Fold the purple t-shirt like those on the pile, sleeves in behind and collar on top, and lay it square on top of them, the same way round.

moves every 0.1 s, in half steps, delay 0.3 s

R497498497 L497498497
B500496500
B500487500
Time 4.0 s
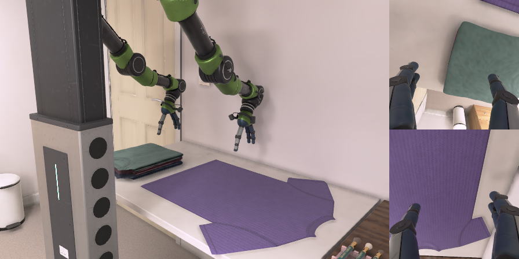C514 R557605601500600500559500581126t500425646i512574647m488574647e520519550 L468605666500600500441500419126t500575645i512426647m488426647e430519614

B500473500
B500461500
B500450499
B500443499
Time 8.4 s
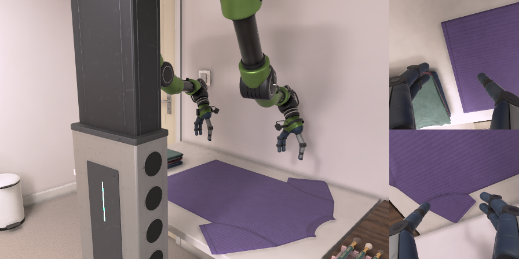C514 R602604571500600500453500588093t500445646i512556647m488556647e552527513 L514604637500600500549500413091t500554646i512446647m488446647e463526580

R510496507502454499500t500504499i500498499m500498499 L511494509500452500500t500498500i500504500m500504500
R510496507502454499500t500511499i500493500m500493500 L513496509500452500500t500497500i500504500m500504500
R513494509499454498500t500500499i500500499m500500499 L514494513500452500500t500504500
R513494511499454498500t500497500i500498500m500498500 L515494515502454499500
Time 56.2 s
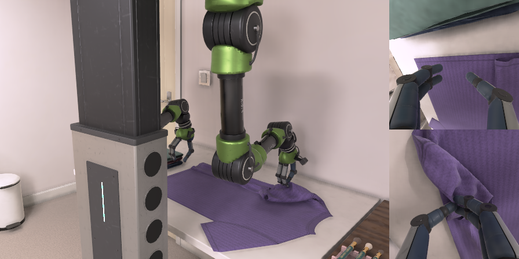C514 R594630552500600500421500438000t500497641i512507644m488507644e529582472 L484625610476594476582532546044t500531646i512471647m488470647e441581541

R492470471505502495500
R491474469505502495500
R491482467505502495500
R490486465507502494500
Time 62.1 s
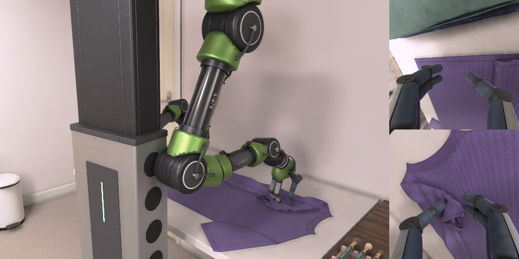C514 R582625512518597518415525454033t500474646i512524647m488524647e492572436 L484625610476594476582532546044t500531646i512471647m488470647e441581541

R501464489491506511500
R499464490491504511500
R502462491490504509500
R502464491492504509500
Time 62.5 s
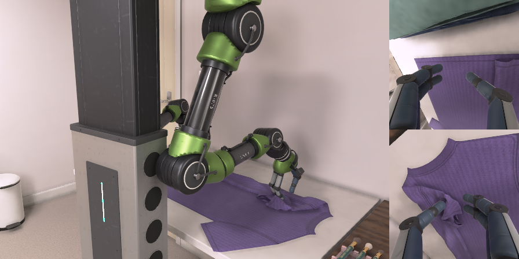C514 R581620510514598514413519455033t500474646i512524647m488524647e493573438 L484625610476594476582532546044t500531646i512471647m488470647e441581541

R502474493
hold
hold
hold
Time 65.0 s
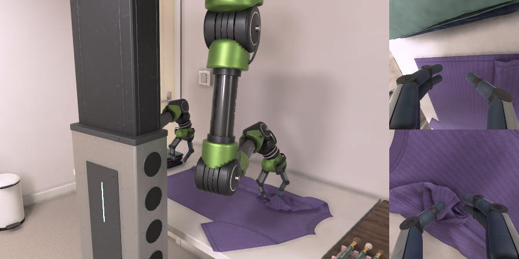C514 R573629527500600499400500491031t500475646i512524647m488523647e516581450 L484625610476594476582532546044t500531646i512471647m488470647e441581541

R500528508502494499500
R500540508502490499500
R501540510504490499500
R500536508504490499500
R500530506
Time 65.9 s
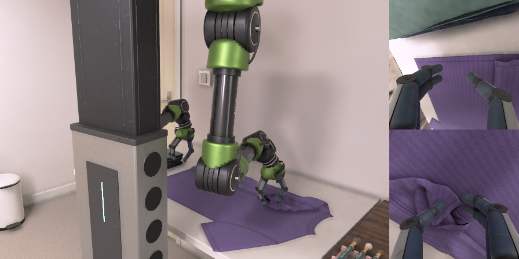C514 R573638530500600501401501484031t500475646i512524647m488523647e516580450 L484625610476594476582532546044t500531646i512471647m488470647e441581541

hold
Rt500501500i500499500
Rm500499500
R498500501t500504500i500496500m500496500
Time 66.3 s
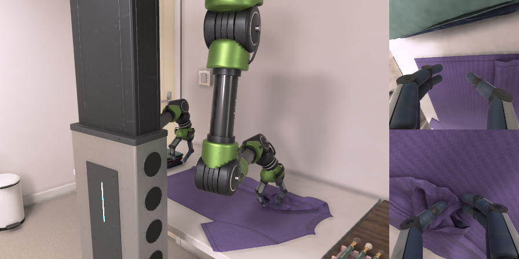C514 R573640530501600502402501483031t500475646i512524647m488523647e516580450 L484625610476594476583532546044t500531646i512471647m488470647e441581541

R498502501t500507498i500495499m500495499
Rt500503500i500497500m500497500
Rt500507498i500494499m500495499
Rt500512496i500490497m500490497
Rt500521491i500484494m500483494
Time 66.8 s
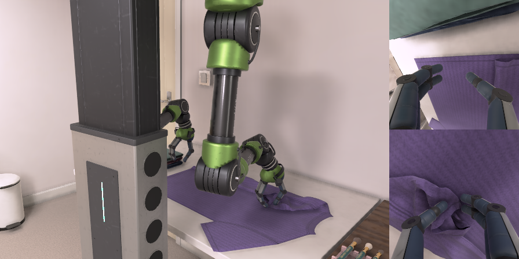C514 R573640531501600502402501483023t500480645i512520646m488520646e516581450 L484625610476594476582532546044t500531646i512471647m488470647e441581541

Rt500521490i500483493m500483493
R497500497t500517491i500485494m500485494
Rt500512494
Rt500512494i500488495m500488495
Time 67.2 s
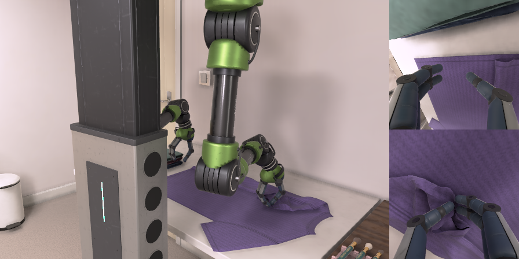C514 R573641531501600502402501483000t500495639i512508643m488508643e516581450 L484625610476594476582532546044t500531646i512471647m488470647e441581541

Rt500512494m500487495
R499500498t500513494i500488495
hold
Rt500514493i500487495m500487494
Rt500514492i500486494m500486493
Rt500514492m500485493
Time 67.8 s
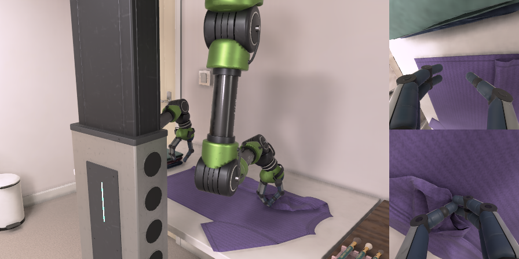C514 R573641530501600502402501483000t500498639i512505643m488506643e516580449 L484625610476594476582532546044t500531646i512471647m488470647e441581541

Rt500514492
R498498499i500488494
R497496497500498500500
R496494495501496498500t500514492m500484493
R496490493i500488494
R496486493501494498500
R495480491501492498500t500515491i500487493m500484492
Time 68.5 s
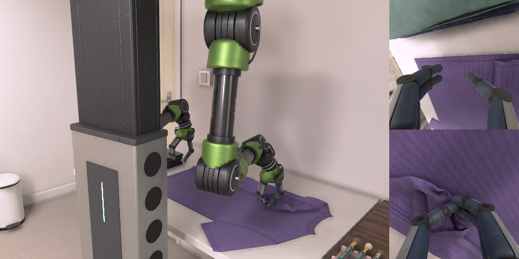C514 R573641530501600502402501483000t500499640i512503643m488506644e516580449 L484625610476594476582532546044t500531646i512471647m488470647e441581541

R495478489503490497500
R494474485503490497500
R494478487503492497500
hold
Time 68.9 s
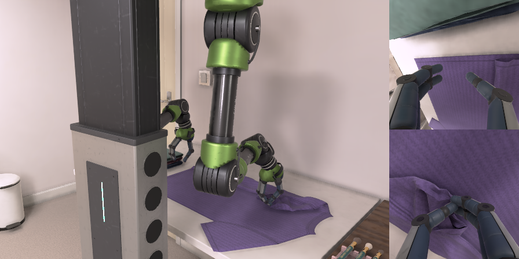C514 R572639529502600502402502479000t500499640i512502643m488505644e515580447 L484625610476594476582532546044t500531646i512471647m488470647e441581541

hold
R499498498500498500500
hold
hold
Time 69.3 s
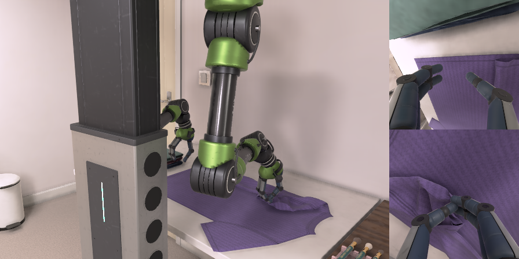C514 R572635527504600504403505475000t500499640i512502643m488505644e513579444 L484625610476594476582532546044t500531646i512471647m488470647e441581541

hold
R495498491501496498500
R491498484503492495500
R488498479505490495500
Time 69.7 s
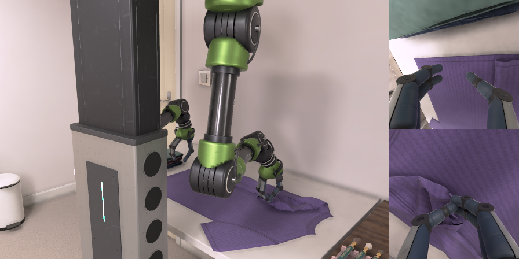C514 R572635527503600504404504474000t500499640i512502643m488505644e513579444 L484625610476594476582532546044t500531646i512471647m488470647e441581541

R487498477505488495500
R489498476505488495500
R490498478504488493500
R490498480504488493500
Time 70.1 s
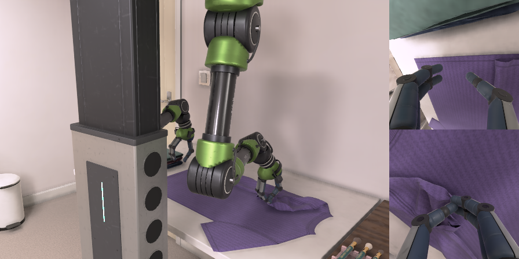C514 R570635525506600506405507470000t500499640i512502643m488505644e512578440 L484625610476594476582532546044t500531646i512471647m488470647e441581541

R490498480505488495500
R490502480505490495500
R490504480505490495500
R488506480503490495500
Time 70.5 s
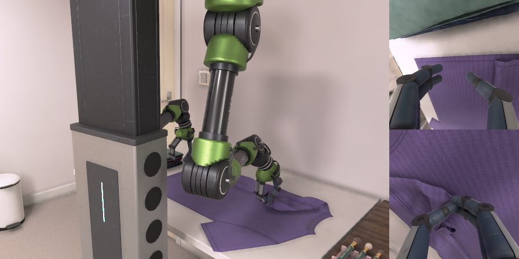C514 R569635522509599509408512463000t500499640i512502643m488505644e509576434 L484625610476594476582532546044t500531646i512471647m488470647e441581541

R488508480503490495500
R489512482503490495500
R491514482505490495500
R491516482504490493500
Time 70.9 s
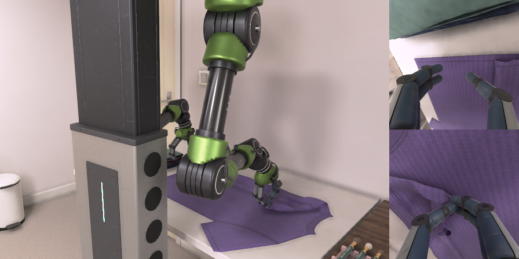C514 R567635519511599511410515459000t500499640i512502643m488505644e506573430 L484625610476594476582532546044t500531646i512471647m488470647e441581541

R491516484503490495500
R493512490
R496508493
hold
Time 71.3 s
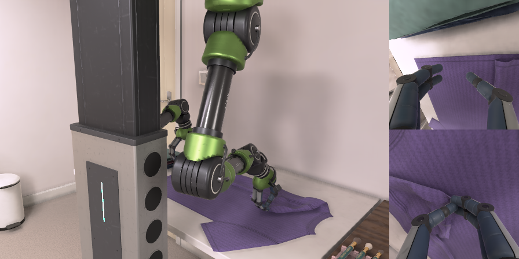C514 R566638516514598514414519453000t500499640i512502643m488505644e503571426 L484625610476594476582532546044t500531646i512471647m488470647e441581541

R499500498
hold
hold
R500498500499500498500t500513493i500489495m500486493 L499498498502500499500t500499500
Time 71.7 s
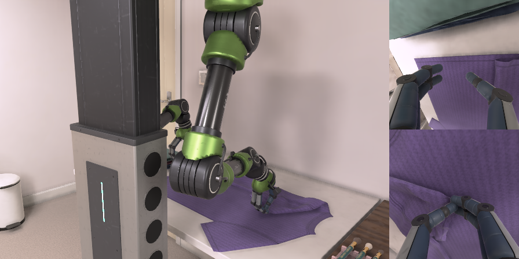C514 R565639515514598515415519451000t500499640i512502643m488505644e502570424 L484625610476594476582532546044t500531646i512471647m488470647e441581541

Rt500503499i500498499m500495498 L500498500505500496500i500501500m500501500
R499500498t500489504i500510502m500507501 L500498500507500494500
Rt500486505i500512503m500509502 L500500500508500491500
R497498497t500478505i500516503m500516502 L500498500508500491500t500499500m500501500
R497496497t500490503i500507502m500507502 L500500500508500491500i500501500
R496494495t500491501i500510501m500509501 L499498498509500493500t500496499i500504499m500503499
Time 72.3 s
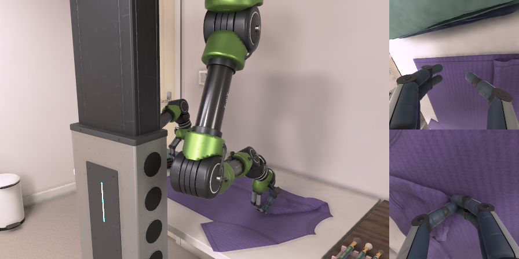C514 R565639515515598514415520451000t500497641i512504644m488506645e502570424 L485625610478595478583530547043t500531646i512471647m488471647e441581540

R496494495t500497500i500505500m500504500 L499500498509500493500t500499500i500501500m500501500
R493492491t500496500i500506500m500505500 L500498500509500493500t500496499i500503499m500503499
R493490490499502502500 L500500500508500491500t500500501i500501500m500500501
R490486486497502503500 L500500500508500491500t500497500i500503500m500502500
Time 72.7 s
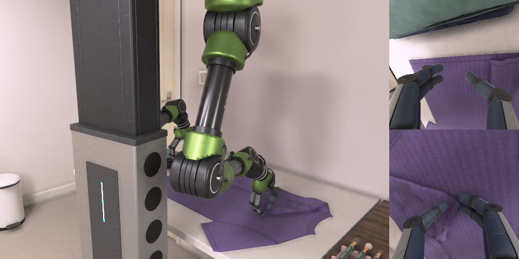C514 R565639515515598514415520451021t500480646i512517647m488518647e502570424 L485625610482597482584525548041t500530646i512472647m488472647e439582537

R489480484495502505500 L500500500508500491500t500501500i500500501m500499500
R487478483495500505500 L500498500507500494500t500499500m500501500
R486476481493500506500 L500500500507500494500m500501500
R486476481493500506500 L499500498509500493500
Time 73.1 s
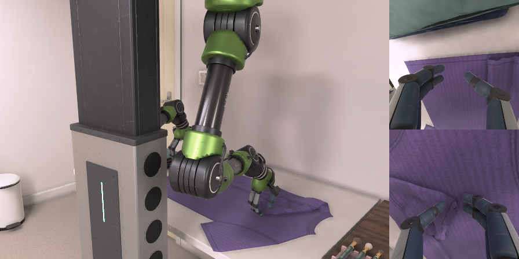C514 R564637513514598513414519452030t500476646i512523647m488523647e502569422 L485625610487598487585518549036t500527645i512475646m488473647e437582534

R486476479492502509500 L499500498508500491500i500501499m500500501
R486476479492502509500 L500498500508500491500m500501500
R486476479492502509500 L500498500508500491500i500502500
R486476479492502509500 L500500500509500493500t500496499i500503499m500503499
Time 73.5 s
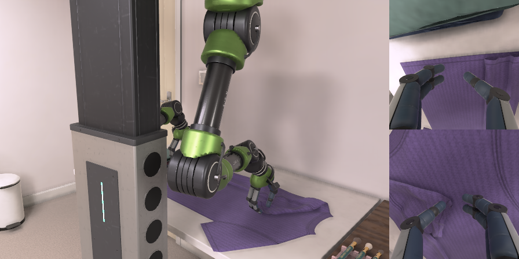C514 R562634510511599510414514451031t500476646i512523647m488523647e501568421 L485625611491599491586513550035t500526645i512474647m488474646e436582532

R486474479492502509500 L500500500509500493500t500498500i500501500m500502500
R485472477490502509500 L500500500509500493500t500496499i500502499m500503499
R485474477490502509500 L500500500506500492500t500501500i500500501m500501500
R489482484 L500500500505500495500
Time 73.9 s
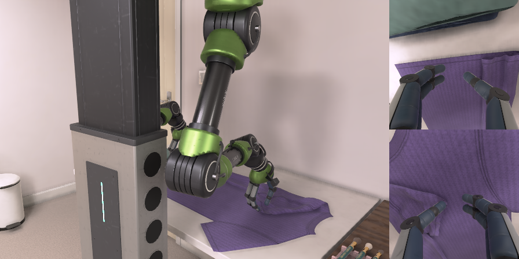C514 R559630507506600506413508452031t500476646i512523647m488523647e500567420 L486625611495600496586506550033t500526645i512476646m488475646e434582529

R493490491 Lm500499501
R497496497
hold
hold
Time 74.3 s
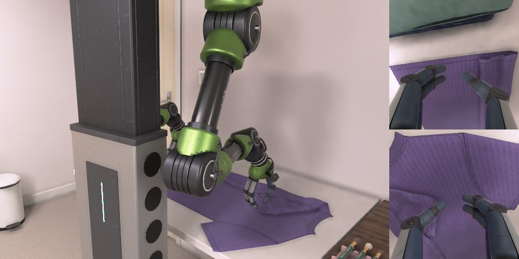C514 R557626503501600501412501453031t500476646i512523647m488523647e499566419 L486625611499600499586501550030t500524645i512477647m488477646e433582526

B499500500
B492499500
B479497500
B465496500
B453495500
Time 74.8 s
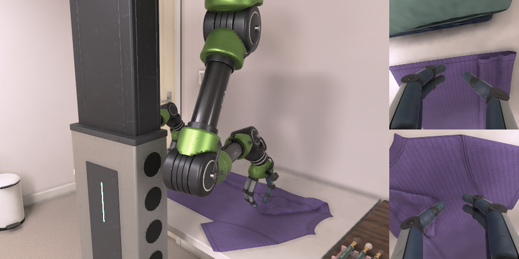C514 R557625503501600500412501453031t500476646i512523647m488523647e499566419 L486625611500600500586500550031t500525645i512477647m488476647e433582526

B444494501
B439493501
B440494501
B446494500
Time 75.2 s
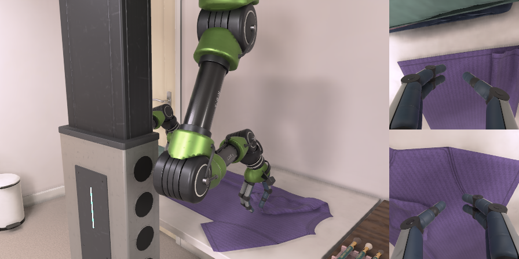C514 R550625492500600500412500453031t500476646i512523647m488523647e492566407 L480625600499600500586501550031t500525645i512477647m488476647e426582514

B455495500
B468496500
B482498500
hold
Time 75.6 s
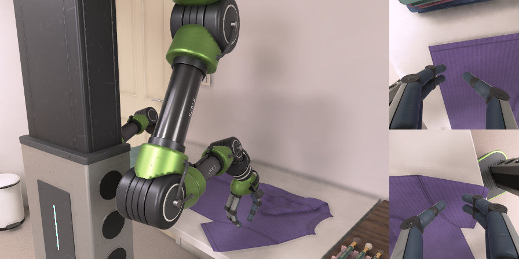C514 R537625469501600500412501453031t500476646i512523647m488523647e480566386 L466625577500600500586500551031t500525645i512477647m488476647e414582493

hold
hold
hold
hold
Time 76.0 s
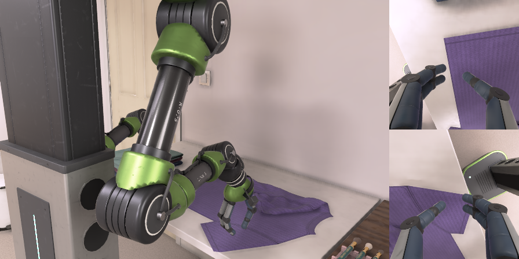C514 R533625461501600501412501453031t500476646i512523647m488523647e476567378 L462625569500600500586500551031t500525645i512477647m488476647e410582485

hold
R488508503500498500500 L491506505500498500500
R480516512500494500500 L485516515500496500500
R474522518500492500500 L481522522500494500500
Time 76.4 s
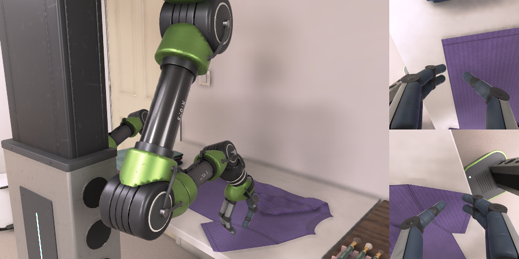C514 R533625463501600500412500453031t500476646i512523647m488523647e476566379 L462625571500600500586500551031t500525645i512477647m488476647e410582485

R474524518500492500500 L481524520500494500500
R473524516499492502500 L480522518500494500500
R475522513501492502500 L482522516500494500500
R477522513501494502500 L483520515500494500500
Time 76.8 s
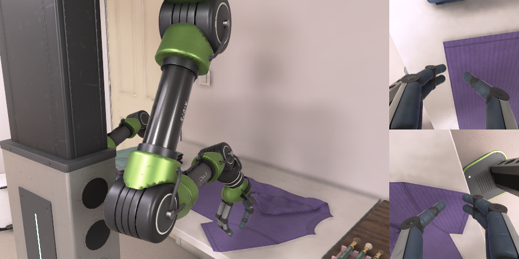C514 R531627464501600500413501451031t500476646i512523647m488523647e479567377 L460627572500600500585500552031t500525645i512477647m488476647e410582485

R480522512500494500500 L485522513500494500500
R484522511500494500500 L489522512
R488522508500494500500 L490522509501496502500
R491520505501494502500 L491520507501496502500
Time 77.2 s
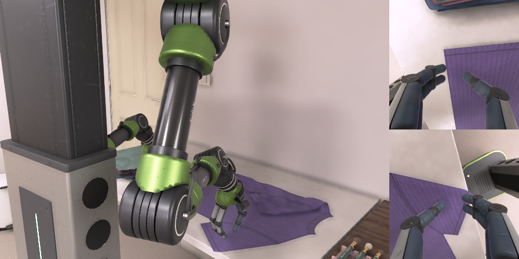C514 R527631466500600500415500447031t500476646i512523647m488523647e485567376 L458631575500600499584501555031t500525645i512477647m488476647e410582486

R492520502 L493520504500494500500
R494520502500496500500 L493520504
R495518504500496500500 L495518504500496500500
R495518504500496500500 L497518503500496500500
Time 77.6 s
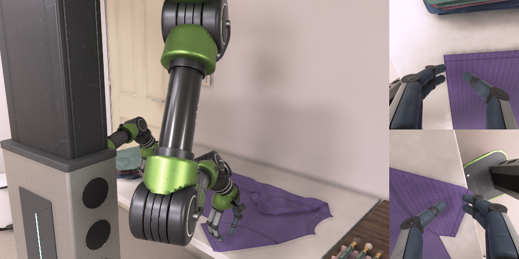C514 R525635468500600500417500444031t500476646i512523647m488523647e488568376 L456634577499600499582501557031t500525645i512477647m488476647e411582487

R497516503 L498516501
R498512501500498500500 L498512501
hold
hold
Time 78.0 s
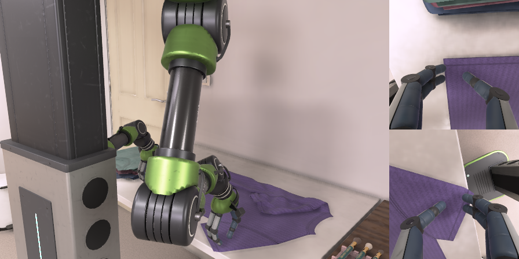C514 R524638469499600499419499442031t500476646i512523647m488523647e489568376 L455638578499600499580501559031t500525645i512477647m488476647e411582487

hold
hold
hold
hold
R498500501
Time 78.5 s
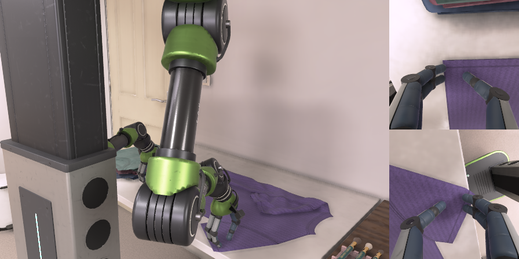C514 R523640469499600499419499441031t500476646i512523647m488523647e489568377 L455640578499600499580501560031t500525645i512477647m488476647e411582487

hold
hold
L498500501
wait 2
R500500500 L500500500
R500504500 L502504501
R500508500 L504508501
R499510498 L502510501
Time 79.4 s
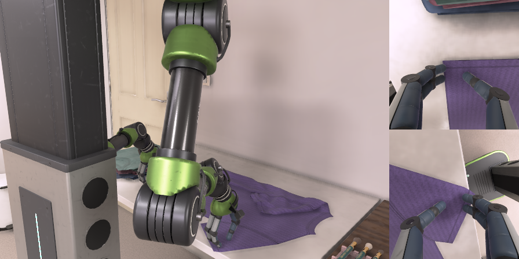C514 R523640469499600499419499441031t500476646i512523647m488523647e489569377 L455640578499600499580501560031t500525645i512477647m488476647e411582487

R499508498 L502508501
R499506498 L500506500
R499506498 L500504500
L499506498t500500501
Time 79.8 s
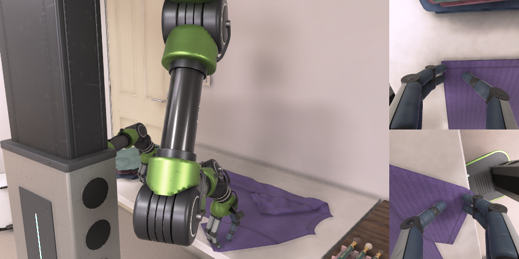C514 R523641469499600499419499441031t500476646i512523647m488523647e489569377 L455641578499600499580501560031t500525645i512477647m488476647e411582488

hold
L499504498
R499504498
Li500500499
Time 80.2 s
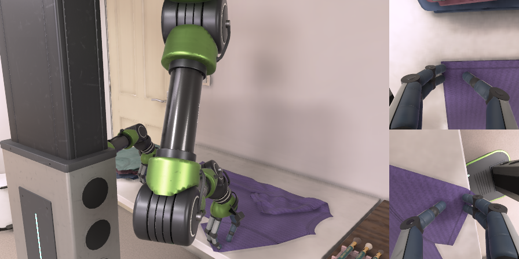C514 R523642469500600500419499441031t500476646i512523647m488523647e489569377 L455642579499600499580501560031t500525645i512477647m488476647e411582488

Rt500500499m500500499
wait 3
Rt500499500i500499499 Lt500501501i500500501
Rt500503500i500497499m500498500 L500504500
R502504501t500507498i500494498m500495499 L502504501m500501499
R505504503t500513496i500489497m500490498 L505506503t500497499i500502499m500503499
R505504505t500519492i500484495m500485495 L505506503t500492497i500506498m500507498
R505502505t500521491i500483494m500483494 L505504505t500486495i500511497m500511497
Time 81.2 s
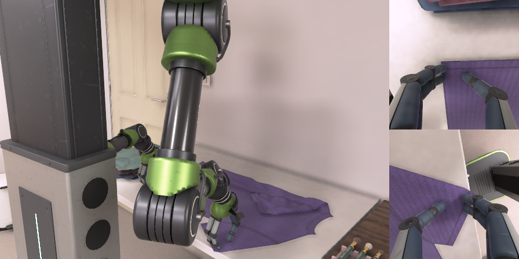C514 R523642469499600500419499441030t500476645i512522646m488523646e489569377 L455642579500600500580500560030t500524646i512477647m488476647e411582488

R505502505t500514495i500488497m500488497 L505502503t500480492i500516495m500516495
R505500503t500507499 L505502503t500479490i500518493m500518493
R505502503t500503501i500496500m500496500 L505502503t500485493i500514495m500514495
R505504503t500504500i500494499m500495499 L505502503t500489496i500511497m500511497
